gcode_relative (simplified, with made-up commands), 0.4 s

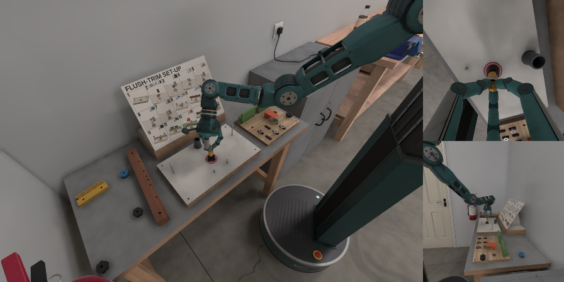R 565 158 96, 0 0 -100, 13 -99 0, 10, tips 0 -14 152, 11 6 151, -12 7 151. Base. Camera 340 663 709, 27 -63 -72, -94 -35 -5

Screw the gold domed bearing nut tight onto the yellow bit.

G91 G1 X-0.5 Y0.1 Z-1.6 A-0.3 B-0.1 C-47.6 S8.7
